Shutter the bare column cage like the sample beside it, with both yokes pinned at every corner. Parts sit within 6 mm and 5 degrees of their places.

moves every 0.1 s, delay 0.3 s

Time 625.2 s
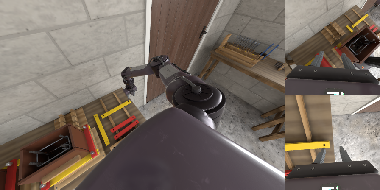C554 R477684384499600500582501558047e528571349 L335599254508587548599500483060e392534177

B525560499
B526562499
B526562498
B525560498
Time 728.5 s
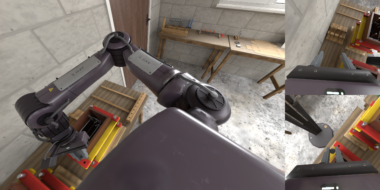C553 R438623258512593464405500469017e484541331 L336599255508587549599500483060e393534178

hold
hold
hold
hold
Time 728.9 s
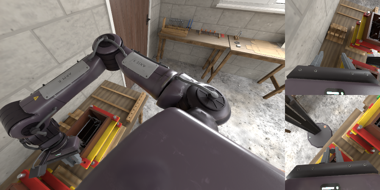C553 R433624254513593465406500466017e480540326 L336599255508587549599500483060e393534178

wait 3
R502500501499499500500
hold
R502499501500500500500
hold
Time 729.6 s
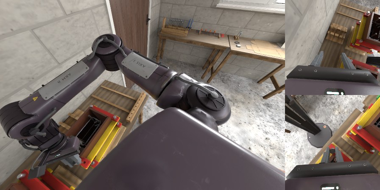C553 R433624254513593464406500466017e480540326 L336599255508587549599500483060e393534178

hold
R503505499
R503510499501500500500
R503512500
R503511500
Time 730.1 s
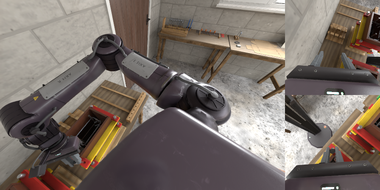C553 R433625254513592464406500465017e480540326 L336599255508587549599500483060e393534178

R503509500
R503508500
R503508500
R503508500
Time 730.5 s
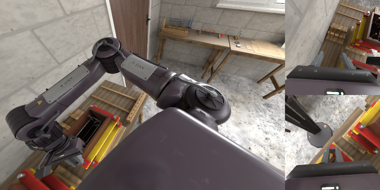C553 R434630254513593465406500465017e479543326 L336599255508587549599500483060e393534178

R502508500
R502508500
R501510500
R501511500
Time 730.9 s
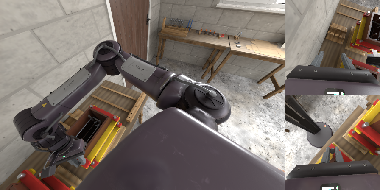C553 R434633254513593465406500465017e479545326 L336599255508587549599500483060e393534178

R501509500
R501505500
R501502500
hold
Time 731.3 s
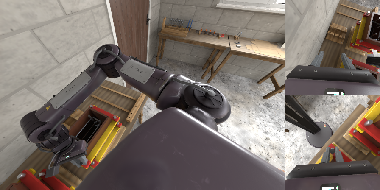C553 R434638254513593465406500465017e478547325 L336599255508587549599500483060e393534178

hold
hold
hold
R502499500500500500510
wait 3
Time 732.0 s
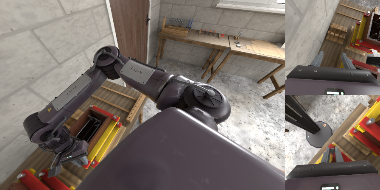C553 R434640254513593465406500465017e478548325 L336599255508587549599500483060e393534178

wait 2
R503496498
R504489492
R506483488
R508480485
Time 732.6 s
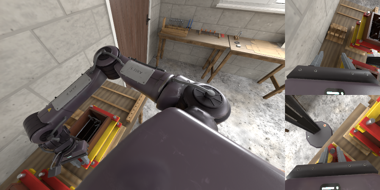C553 R434640254513593465406500465027e478548325 L336599255508587549599500483060e393534178

R507473483500500500540
R505464481500500500540e496483494
R505460480500500500540e496479492
R504461481500500500540
